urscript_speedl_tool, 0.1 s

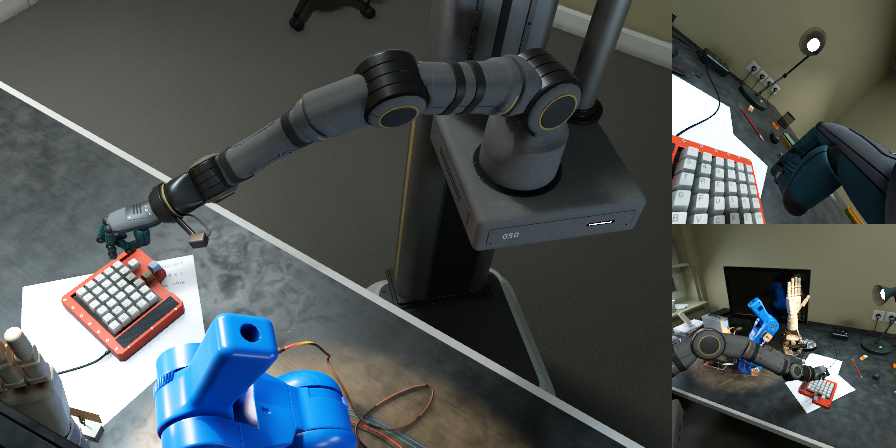R -356 906 697, -43 90 -12, -88 -44 -18, 0, tips 18 37 68, 14 40 105, 5 37 63. Camera 1753, 0 77 64, 100 0 0

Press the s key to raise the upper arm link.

speedl(in_tool([0.001, -0.004, 0.006, -0.02, 0.00, -0.04]), a=5)
rq_move(255)
set_thumb([0.000, 0.000, 0.000])
set_index([0.000, 0.000, 0.000])
set_middle([0.000, 0.000, 0.000])
